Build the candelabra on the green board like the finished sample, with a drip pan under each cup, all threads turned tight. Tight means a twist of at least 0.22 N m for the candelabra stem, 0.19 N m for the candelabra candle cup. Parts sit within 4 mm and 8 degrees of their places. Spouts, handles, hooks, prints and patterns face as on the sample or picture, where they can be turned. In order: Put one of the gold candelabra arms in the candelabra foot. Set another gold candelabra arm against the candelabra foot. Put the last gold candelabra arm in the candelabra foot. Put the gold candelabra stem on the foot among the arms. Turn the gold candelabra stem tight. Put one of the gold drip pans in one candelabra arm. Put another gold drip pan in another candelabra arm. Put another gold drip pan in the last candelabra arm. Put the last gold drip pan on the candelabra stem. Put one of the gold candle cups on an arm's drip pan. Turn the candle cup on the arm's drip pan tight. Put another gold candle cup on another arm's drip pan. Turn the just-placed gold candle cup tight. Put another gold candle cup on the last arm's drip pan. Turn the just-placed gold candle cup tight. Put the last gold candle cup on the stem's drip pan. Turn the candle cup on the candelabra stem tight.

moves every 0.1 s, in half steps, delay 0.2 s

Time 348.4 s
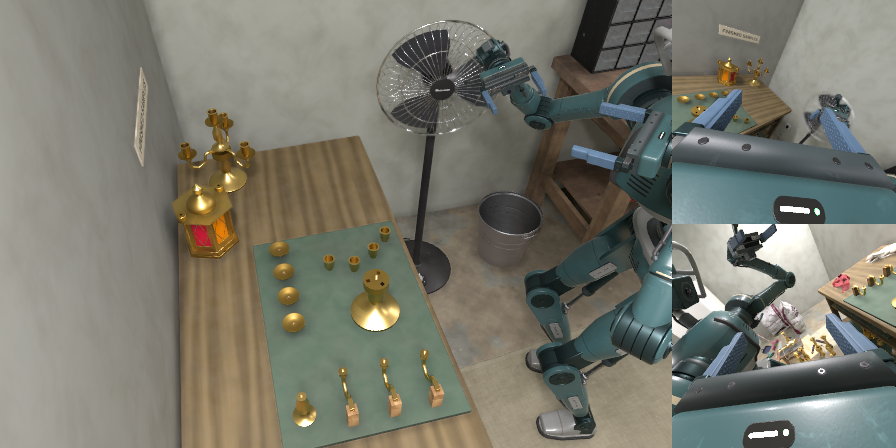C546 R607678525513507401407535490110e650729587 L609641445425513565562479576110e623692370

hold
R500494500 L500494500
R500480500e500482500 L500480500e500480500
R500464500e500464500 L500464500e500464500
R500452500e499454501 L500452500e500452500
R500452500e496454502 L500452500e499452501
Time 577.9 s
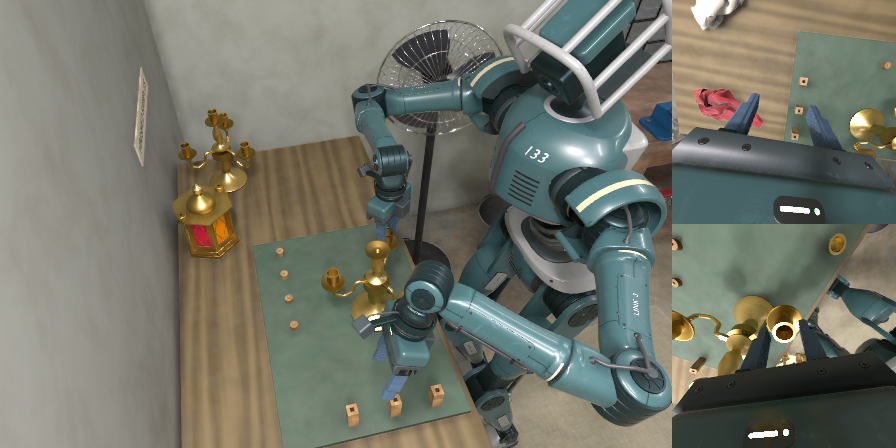C546 R523722459500600498560501580040e517683534 L513704358470595487487510599066e595670335

R503480532501436501500e504480531
R501492540499434501500e510496539
R502500542500434500500e511500543
R504508542500434500500
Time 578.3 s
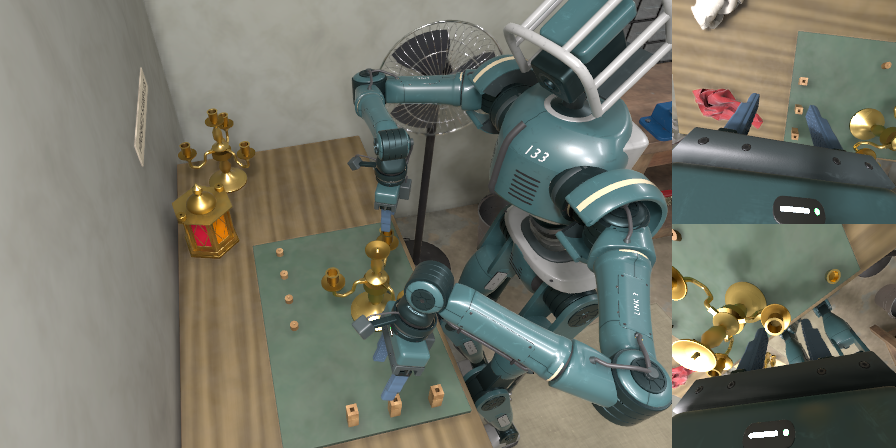C546 R524716466500600498513502599047e517675540 L513704358471595487487510599066e595670335

R503514541501434501500
R501516540501434501500
R501518540500434500500
R503520538500434500500
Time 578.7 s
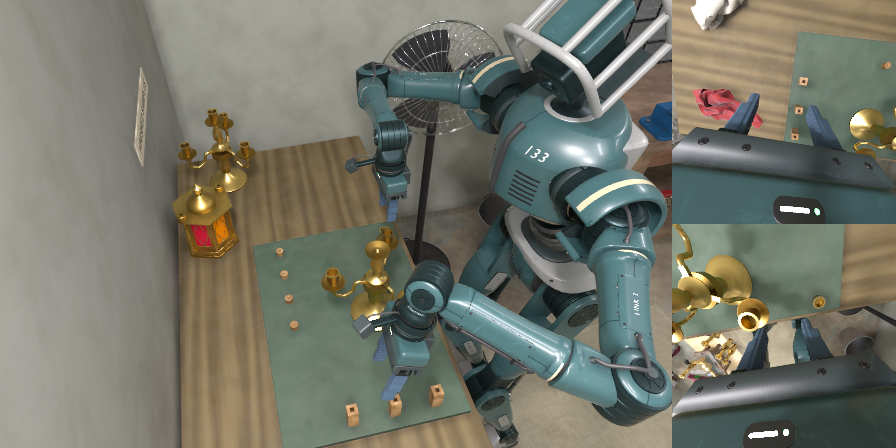C546 R524718475500600499465501594047e520676549 L513704358470595487487510599066e595670335

R503522538500434500500
R503524535501434501500
R503526532500434503500
R504528531500434500500
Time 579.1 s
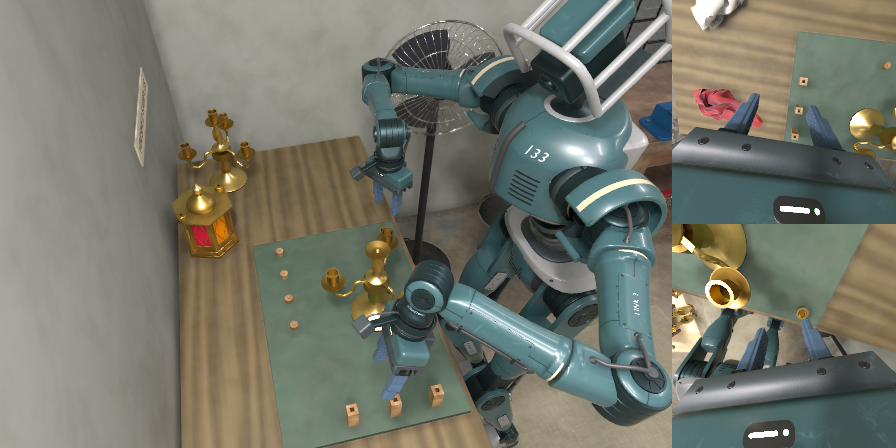C546 R524722482501600499429501570047e523677556 L513704358470595487487510599066e595670335

R502532530500434500500
R502534527500432500500
R501536523500432500500
R501538520500434500500
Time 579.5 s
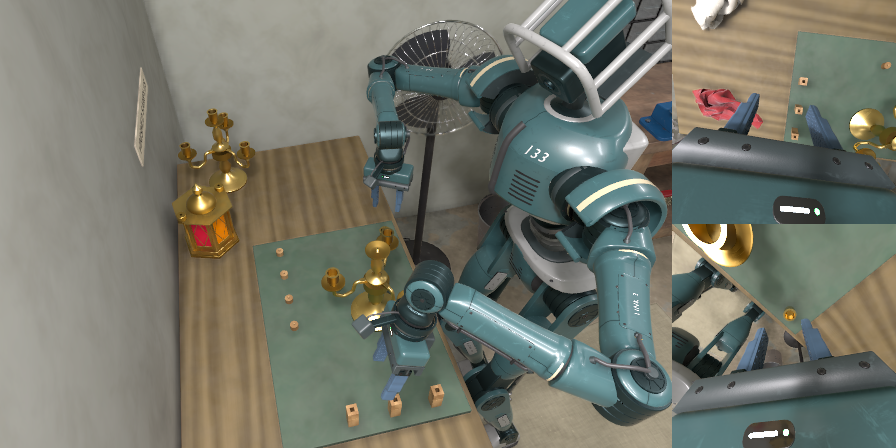C546 R525730489500600499402501522047e529680564 L513704358470595487487510599066e595670335

R501540517501434501500
R501540514500434503500e510504512
R500540511499434501500e510502512
R500540508500434500500
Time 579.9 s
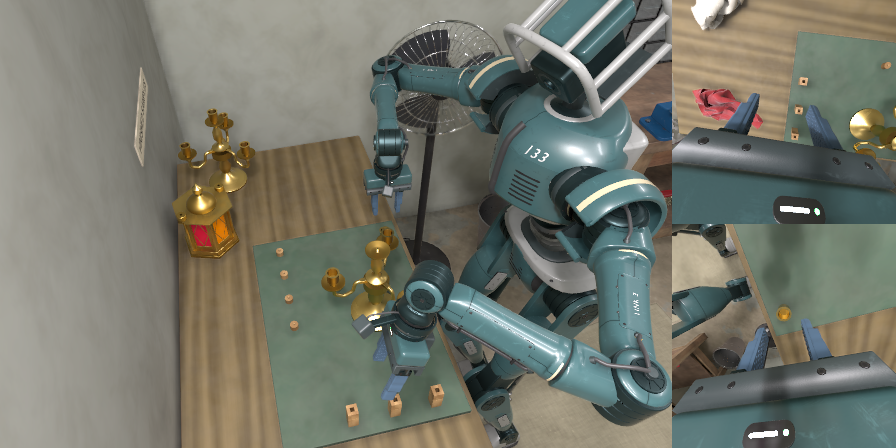C546 R525738493500600500404500473047e532682568 L513704358471595487487510599066e595670335

R503542506500434500500
R502540504500438500500
R500534503500448500500
R500520500500468500500
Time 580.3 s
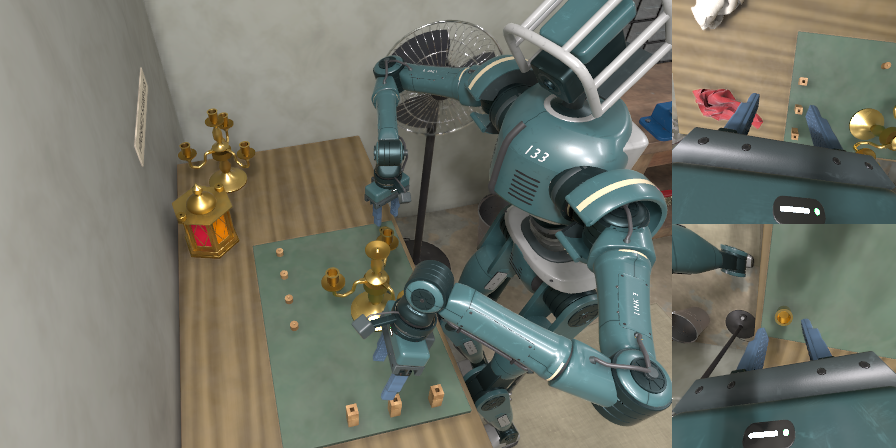C546 R525747495500600500428500431047e533684569 L513704358470595487487510599066e595670335

hold
R500500500
hold
R500502500
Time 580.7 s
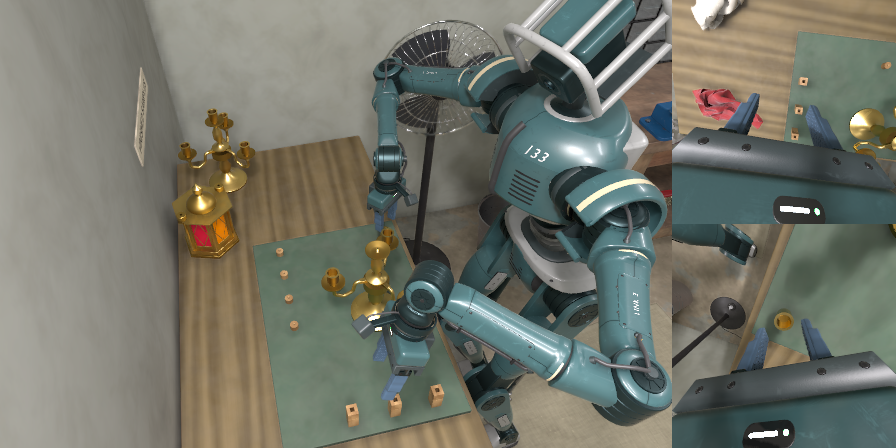C546 R525750495500600500438500421047e533685569 L513704358471595487487510599066e595670335

R500514500
R501530501
R501544501501502501500
R500548500
R500540500
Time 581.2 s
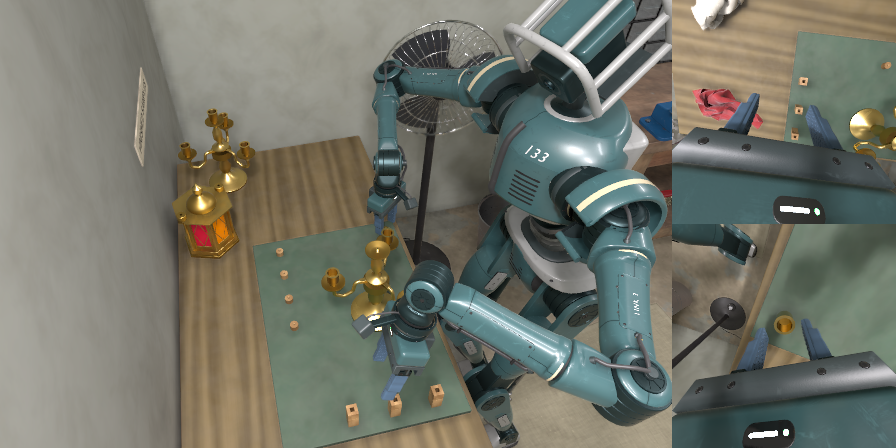C546 R525754495500600500438500422047e533686568 L513704358470595487487510599066e595670335

R500528500
hold
hold
R500500500500500500469
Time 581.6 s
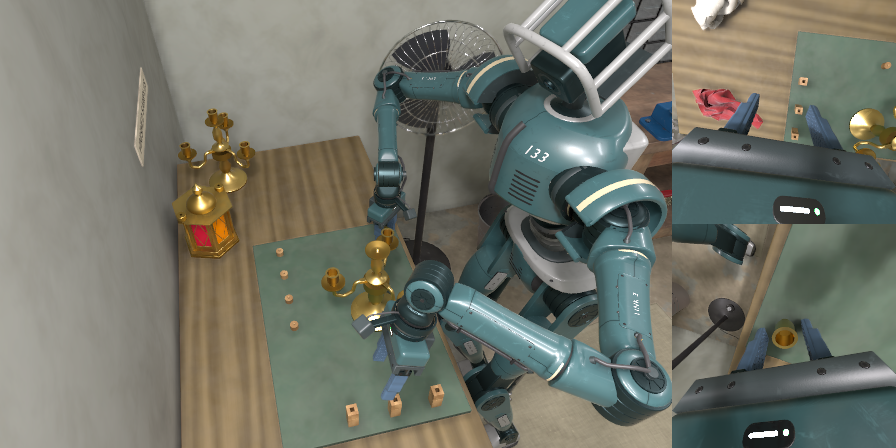C546 R525762495500600501437500422047e534690567 L513704358470595487487510599066e595670335

hold
hold
hold
hold
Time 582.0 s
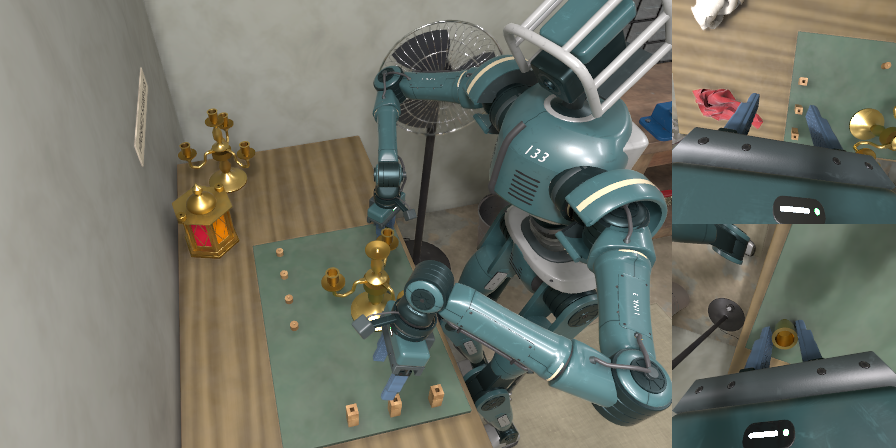C546 R525762495500600500437500422029e534690567 L513704358470595487487510599066e595670335

hold
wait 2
R500480500500494500500
R499456499500488500500
R494428492500472500500
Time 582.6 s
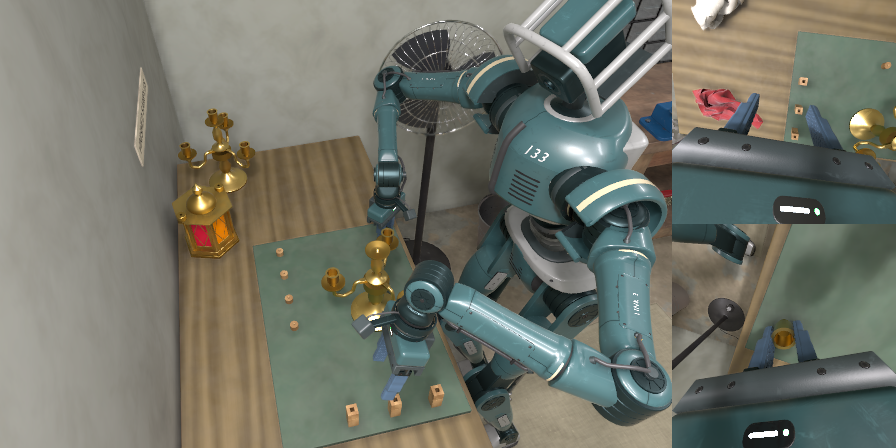C546 R526761495500600500439500421026e534689567 L513704358471595487487510599066e595670335

R489410482500456500500
R479404470500446500500e471454478
R473410459500444500500e465456464
R464418448500444500500e460460446
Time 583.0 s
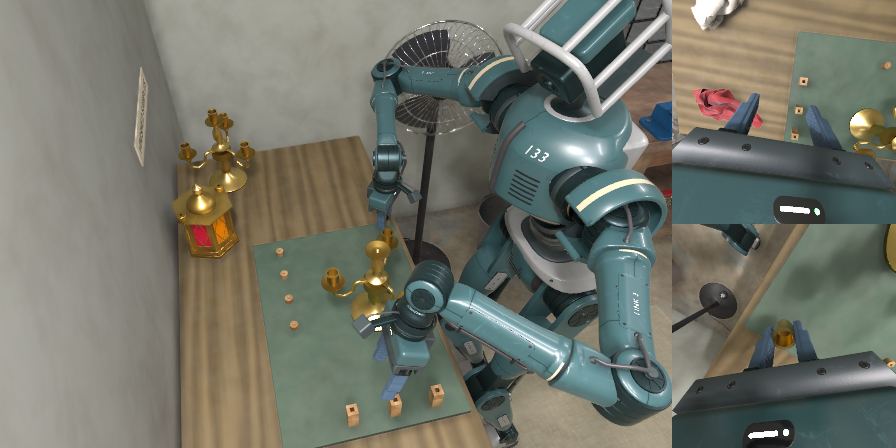C546 R523743491500600500464500407026e530681565 L513704358470595487487510599066e595670335

R460426438500446500500
R461430431500446500500
R463434428501444501500
R470434423501444501500
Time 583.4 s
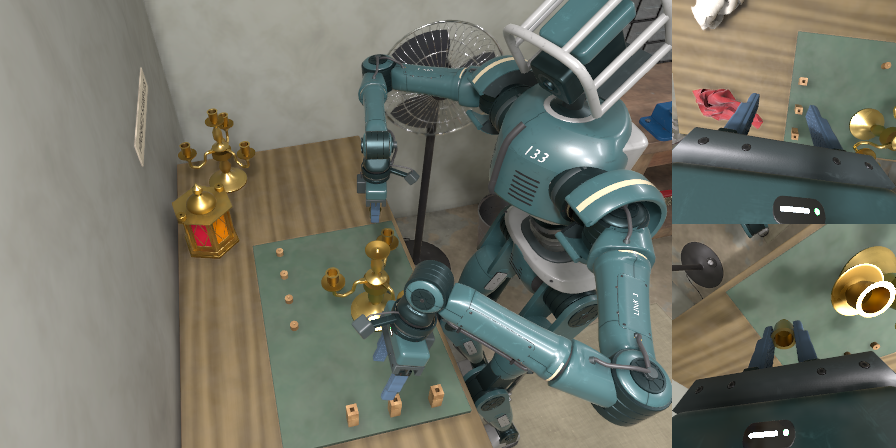C546 R515726478500600500505500400026e521674553 L513704358471595487487510599066e595670335

R479434420499444501500
R489434418499444501500
R499434419500444500500
R507436419500446500500
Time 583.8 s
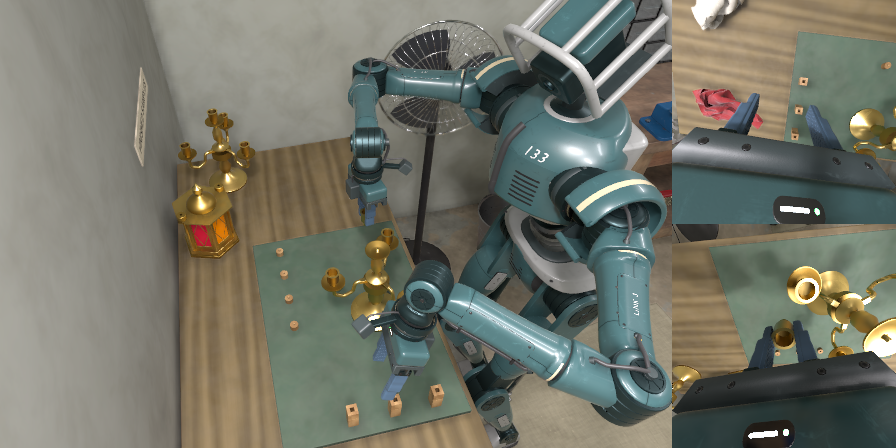C546 R511713463500600500541500409026e516668540 L513704358471595487487510599066e595670335

R514438417499446501500
R517448420500448503500
R516462427500454500500
R511486447500466500500
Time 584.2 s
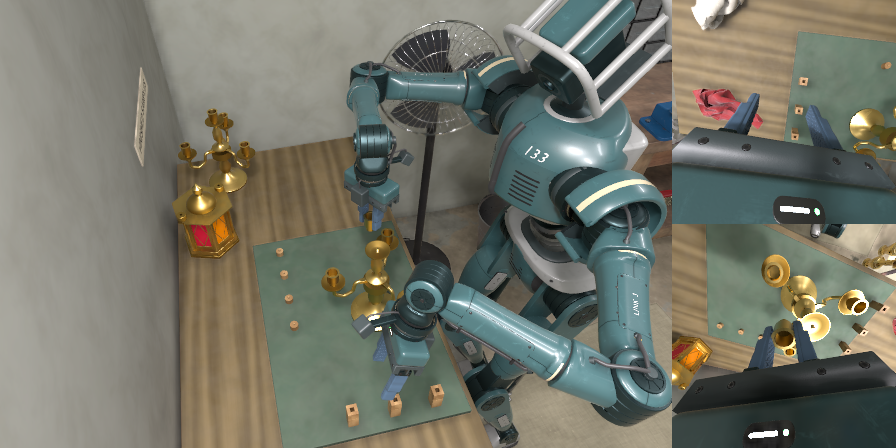C546 R513699444499600500577501436026e515659517 L513704358471595487487510599066e595670335

R505506472499478501500
R502510489
R501506499500498500500
R500502500
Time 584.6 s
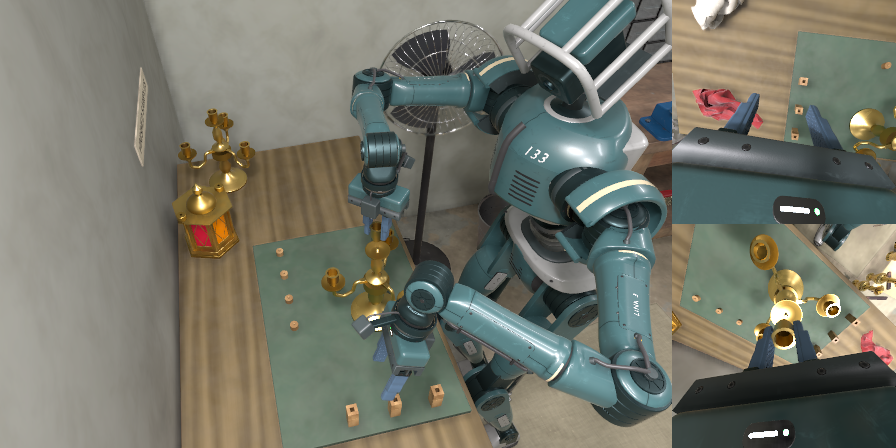C546 R515698436499600500587500451026e516659509 L513704358471595487487510599066e595670335

R500500500
R500502500
R503510500
R504520501
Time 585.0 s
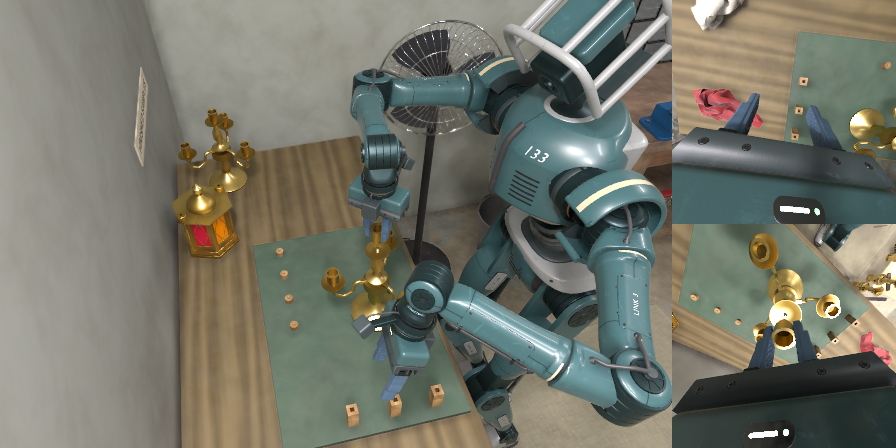C546 R515698436499600500587501451026e516659509 L513704358471595487487510599066e595670335

R503524500499500499500
R500520500
R500512500
hold
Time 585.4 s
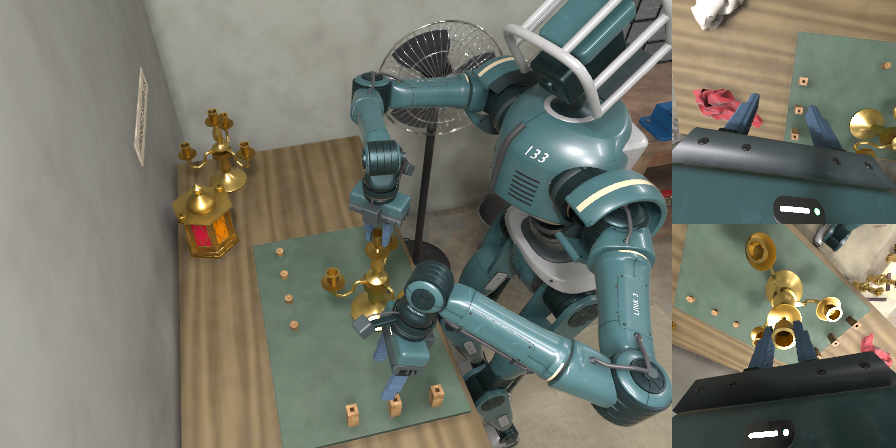C546 R516702436500600500587500451026e515661509 L513704358471595487487510599066e595670335

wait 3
R500502500
R500504500
R501508501
R501510501
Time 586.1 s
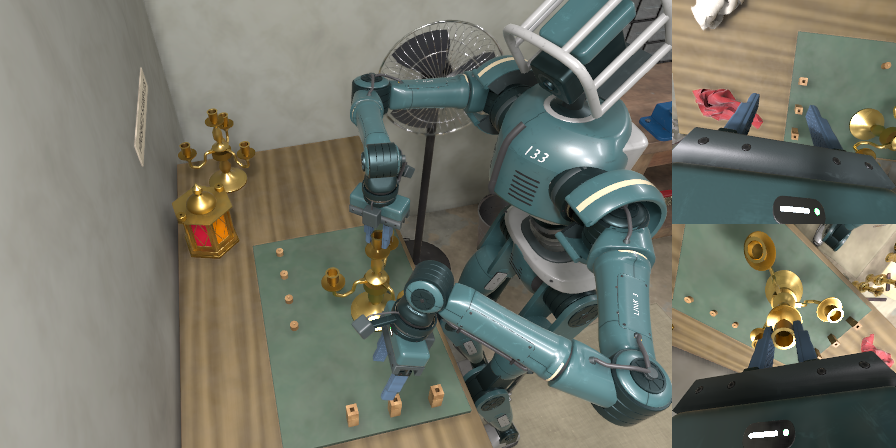C546 R516704436500600499587500451026e515662510 L513704358470595487487510599066e595670335

R500510500
R500510500
R500510500
R500500500
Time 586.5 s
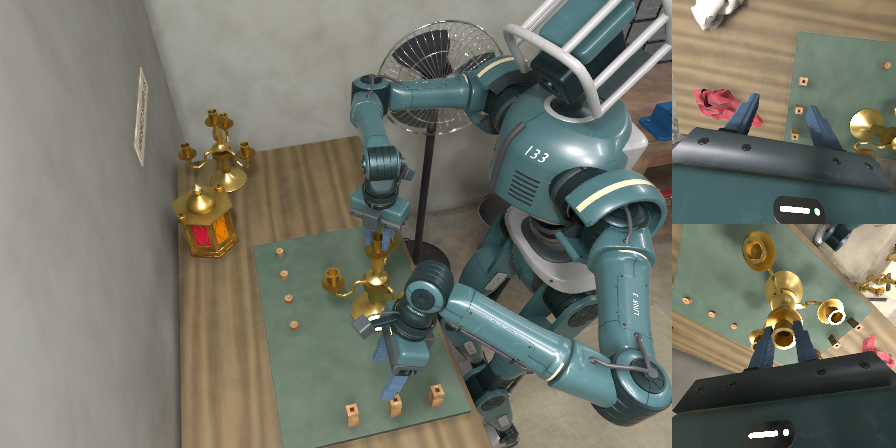C546 R516706436500600499587500451026e515663510 L513704358471595487487510599066e595670335

hold
hold
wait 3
R500500500500546500500
R500500500500590500500
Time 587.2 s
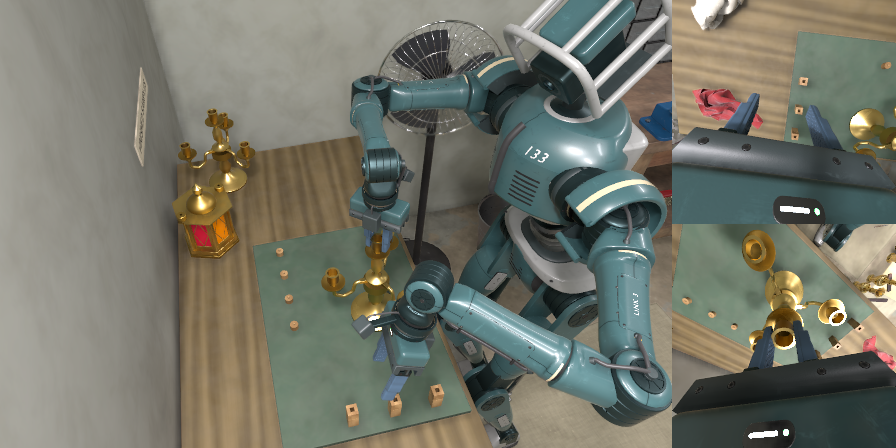C546 R516706436500600500587500451026e515663510 L513704358471595487487510599066e595670335

R501502501500608500500
R501502501499608499500
R500502500499610499500
R500502500500610500500
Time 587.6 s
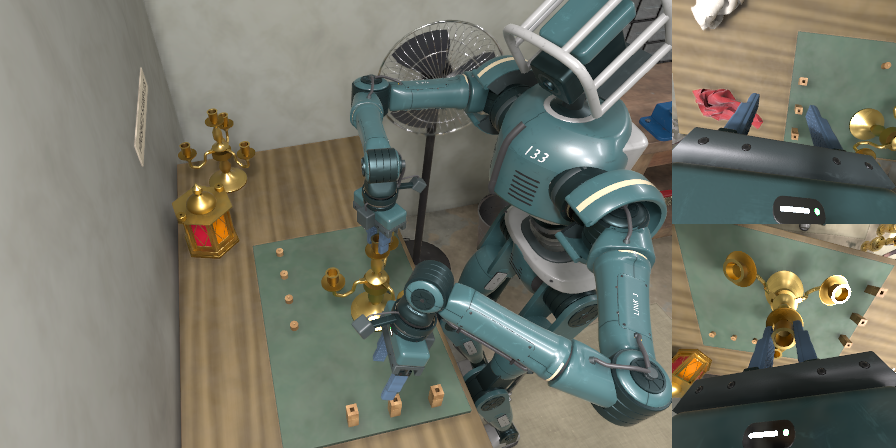C546 R516706436500600500551500414026e515663510 L513704358471595487487510599066e595670335

R500502500500610500500
R500502500497610500500
R500502500499610501500
R500502500499608501500
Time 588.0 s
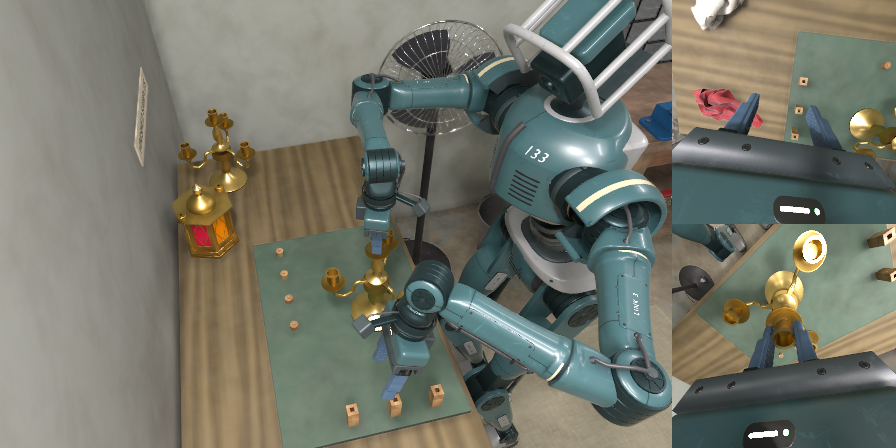C546 R516706436500600501472501404026e515662510 L513704358470595487487510599066e595670335

R500502500499610501500
R500502500499610501500
R500502500499610501500
R500502500499610501500
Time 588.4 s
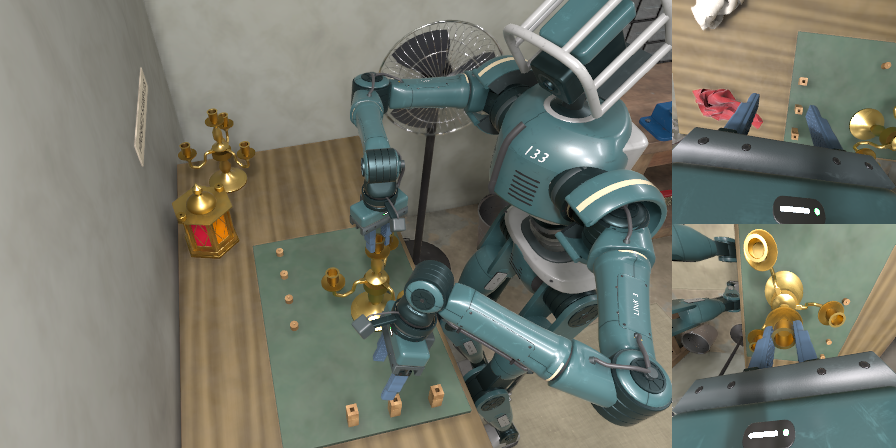C546 R516706436501600500407501464026e515661510 L513704358470595487487510599066e595670335

R500502500499610501500
R500502500499610501500
R500502500499610501500e501486501
R500502500499604501500
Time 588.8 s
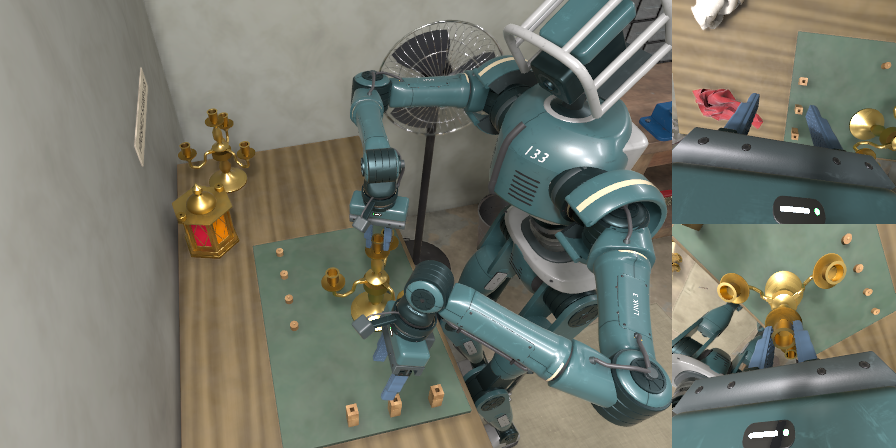C546 R516706436501600500410501544026e515660510 L513704358470595487487510599066e595670335

R500502500500580500500
R500502500501554501500
R500502500500540503500
R499502501500536500500
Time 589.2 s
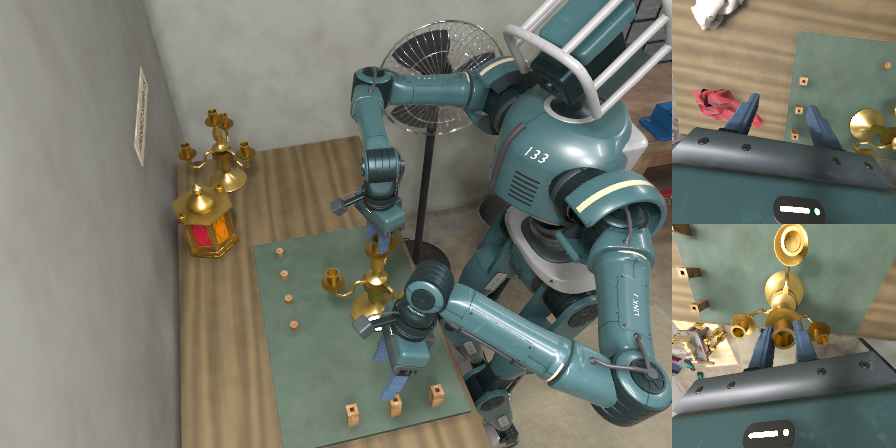C546 R516706436501600500457500590026e516658510 L513704358470595487487510599066e595670335

R499502501500534500500
R499502501501540501500
R499502501501566501500
R499502501500594500500
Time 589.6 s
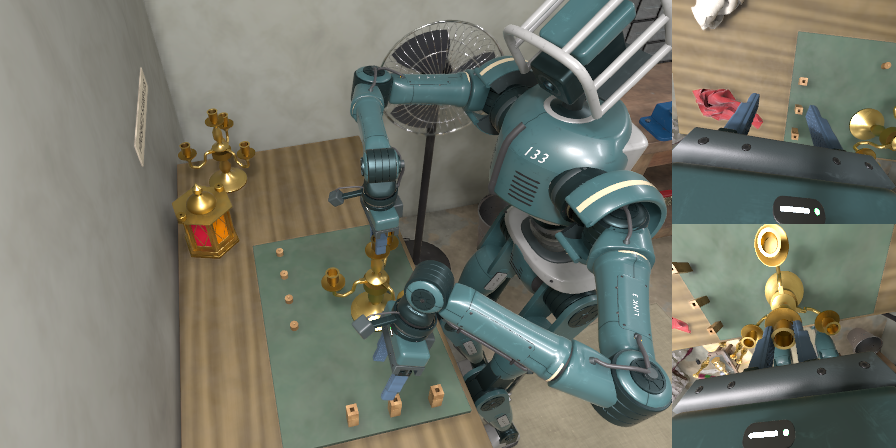C546 R516706436501600500479501598026e516658511 L513704358470595487487510599066e595670335

R499502501500606500500
R499502501501608501500
R499502501500610500500
R499502501500602500500
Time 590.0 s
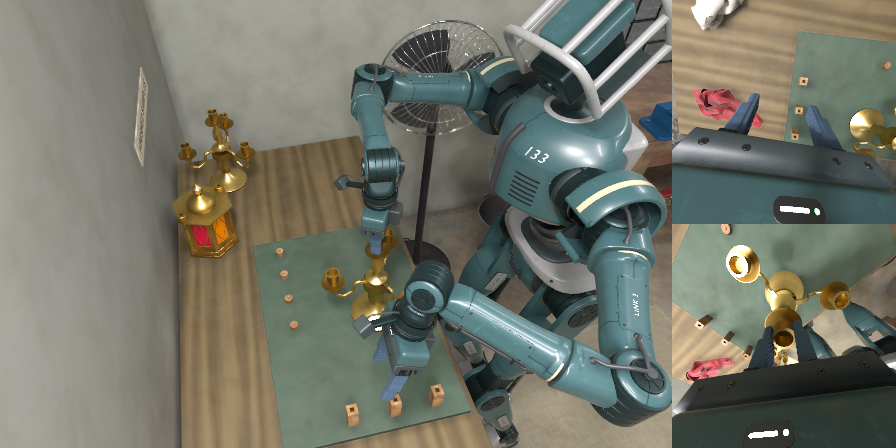C546 R516706436501600500540500592026e516656511 L513704358470595487487510599066e595670335

R499502501501564501500
R499502501500524500500
hold
hold
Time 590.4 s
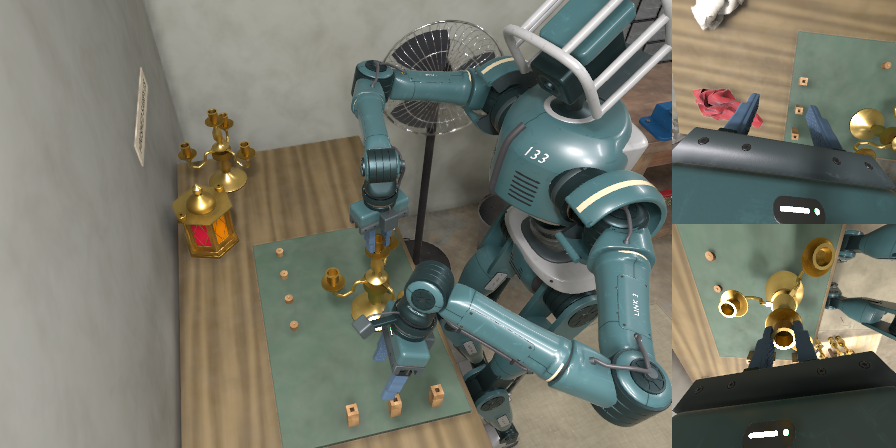C546 R516706436500600500589500546026e516654511 L513704358470595487487510599066e595670335

R500500500500500500500
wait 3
R500500500500500500513
hold
hold
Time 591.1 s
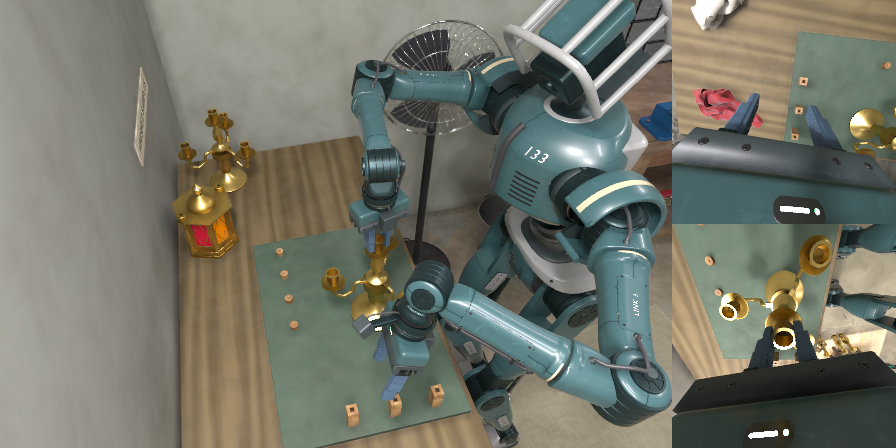C546 R516706436500600500590500544026e516654511 L513704358470595487487510599066e595670335

hold
R500500500500496500500
R500500500500464500500
R499502501500424500500
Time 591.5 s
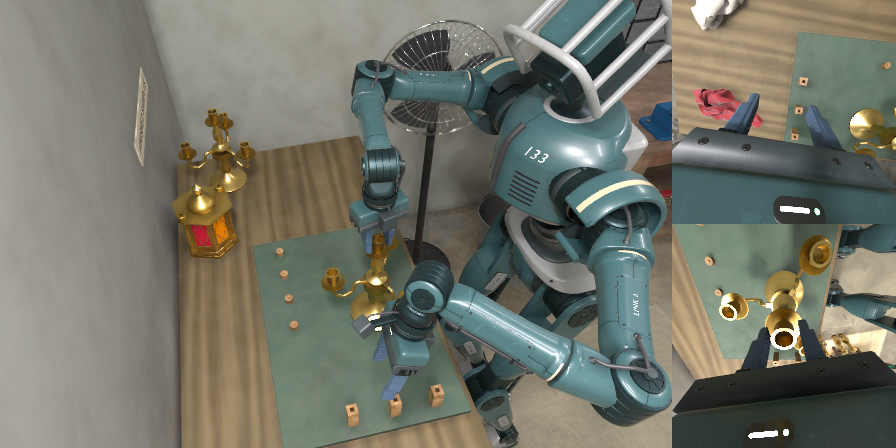C546 R516706436500600500590500544039e516654511 L513704358470595487487510599066e595670335

R499502501500402500500
R500500500500396500500
R501500499500394500500
R501500499500396500500
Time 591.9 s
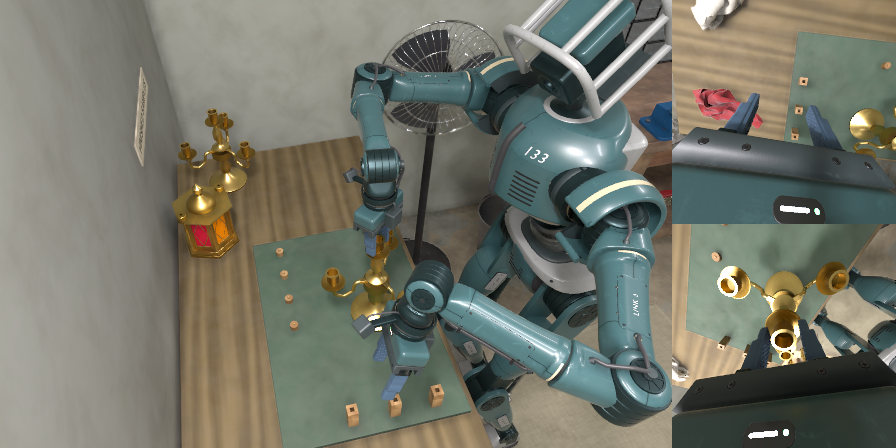C546 R516706436501600500544500590039e516656511 L513704358470595487487510599066e595670335

R499500499500396500500
R499498499500396500500
R500500500500396500500
R500500500500394500500
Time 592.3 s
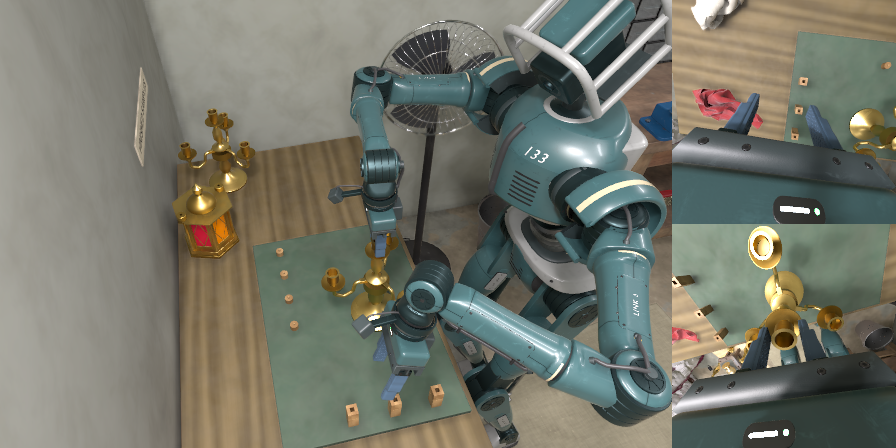C546 R516706436501600500468500595039e516658510 L513704358470595487487510599066e595670335

R500500500500394500500
R500500500499396501500
R500500500499396501500
R500500500500396500500
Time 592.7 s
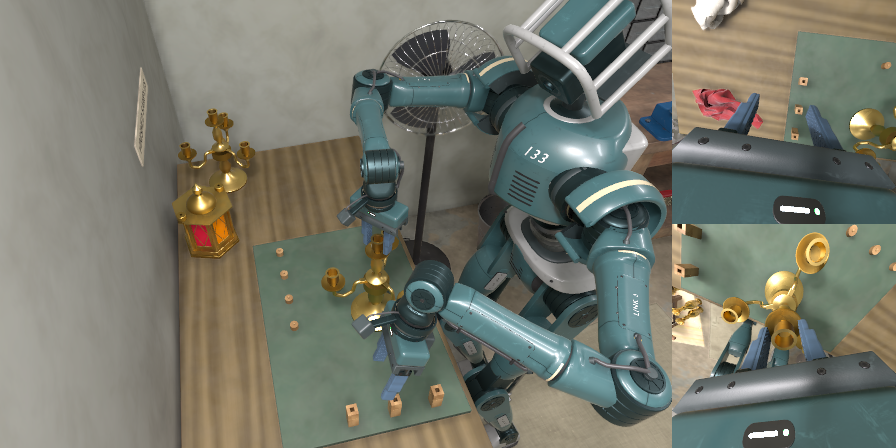C546 R516706435501600500411501545039e515660510 L513704358470595487487510599066e595670335

R500500500500396500500
R500500500500396500500
R500500500500396500500
R500500500500396500500
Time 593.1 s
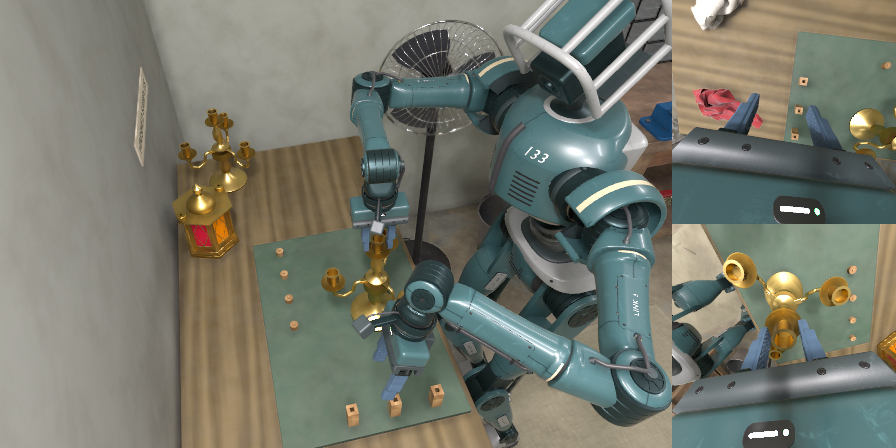C546 R516706436500600500405500469039e515661510 L513704358470595487487510599066e595670335

R500500500500396500500
R500500500500396500500
R500500500500396500500
R500500500500394500500
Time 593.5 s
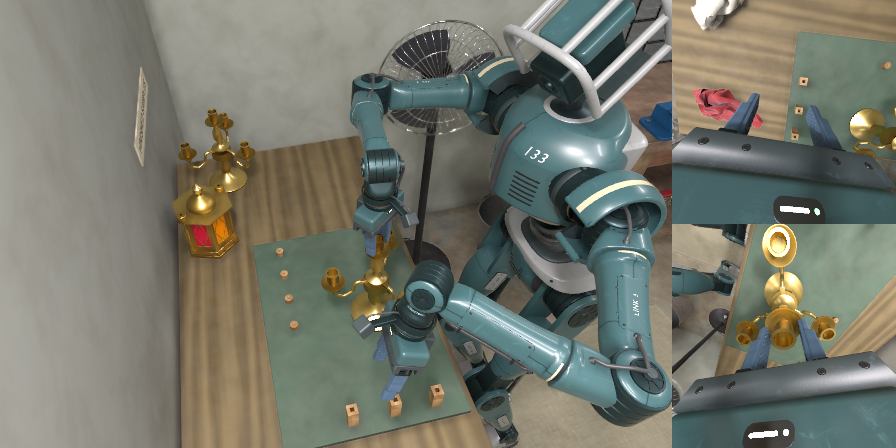C546 R516706436501600500453500412039e515662510 L513704358470595487487510599066e595670335

R500500500500396500500
R500500500500396500500
R500500500500396500500
R500500500500396500500
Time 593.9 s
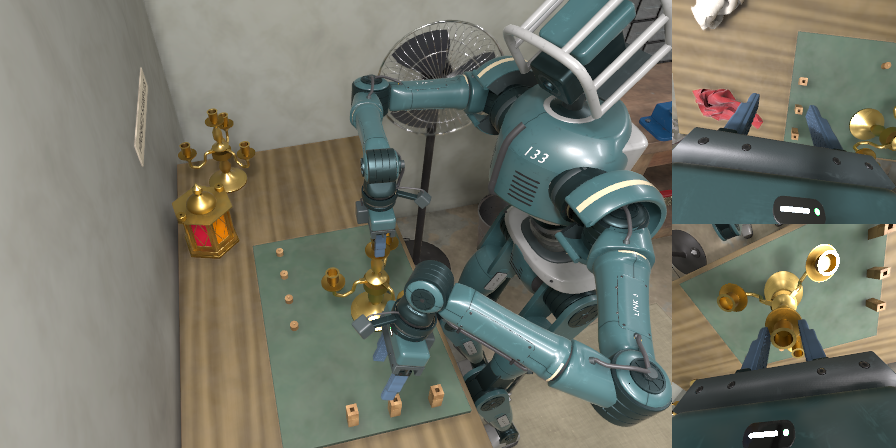C546 R516706436501600500529500404039e515663510 L513704358470595487487510599066e595670335

R500500500500396500500
R500500500500398500500
R500500500500430500500
R500500500500472500500
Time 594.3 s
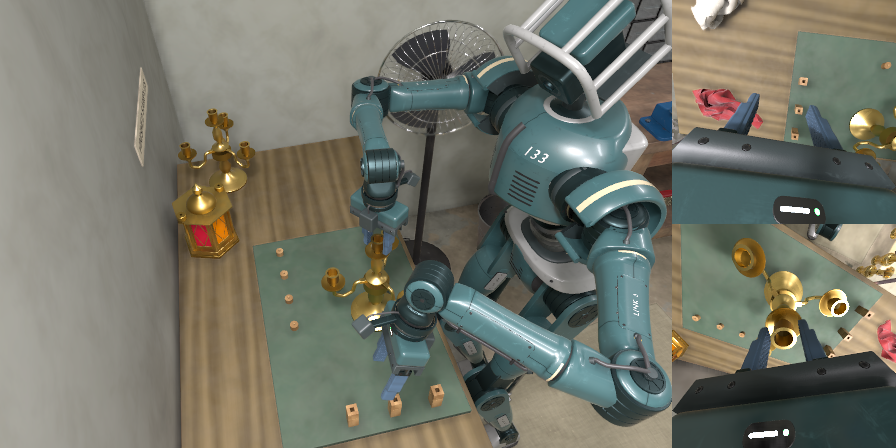C546 R516706436501600500588499452039e515664509 L513704358470595487487510599066e595670335

hold
R500500500500500500477
hold
hold
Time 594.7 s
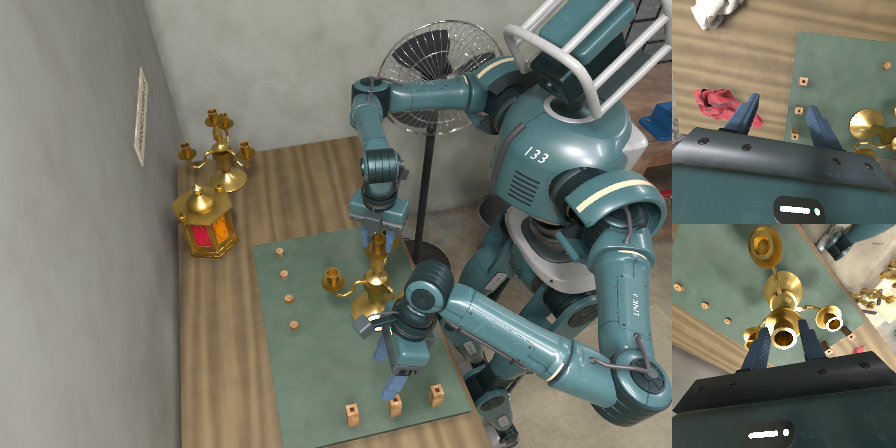C546 R516706436501600500593499463035e515664509 L513704358470595487487510599066e595670335

hold
R500500500500504500500
R500502500500538500500
R500502500500580500500
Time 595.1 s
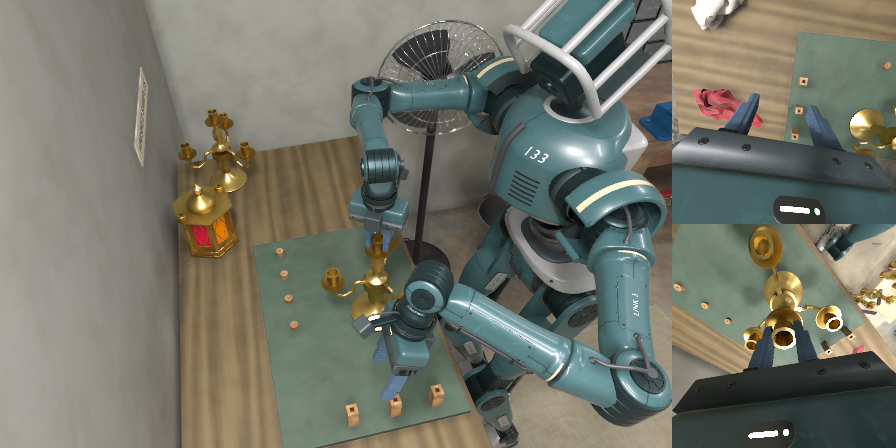C546 R516706436501600500593499462027e515664509 L513704358470595487487510599066e595670335

R500502500500604500500
R500504500500610500500
R500504500501612499500
R500504500501612499500
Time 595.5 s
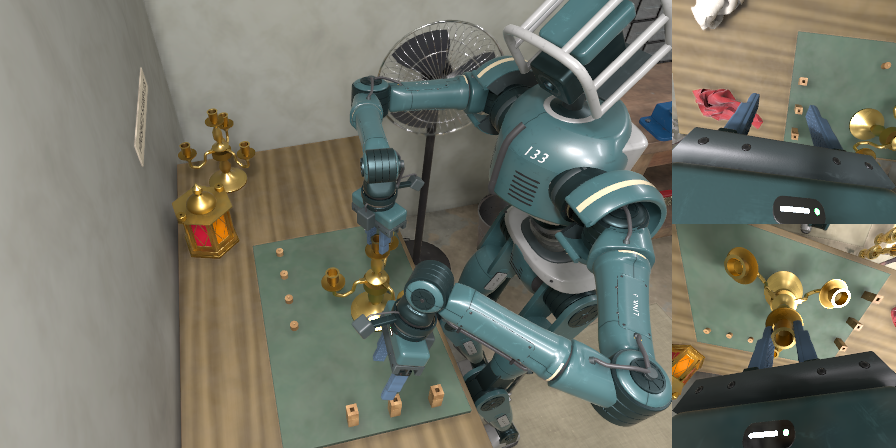C546 R516706436501600500556499417027e515664510 L513704358470595487487510599066e595670335

R501504499501612499500
R501504499501612499500
R501504499501612499500
R501504499501612499500
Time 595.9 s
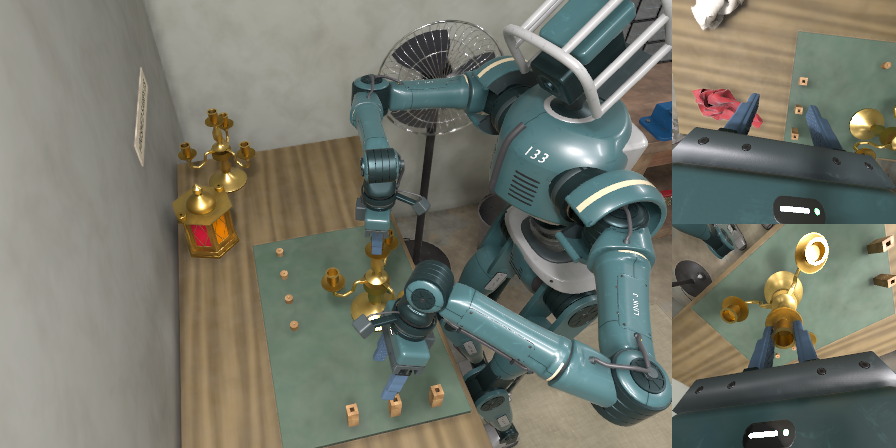C546 R516706436500600500466500406027e515663510 L513704358470595487487510599066e595670335

R501504499501612499500
R501504499500612497500
R501504499500612497500
R500504497500612497500
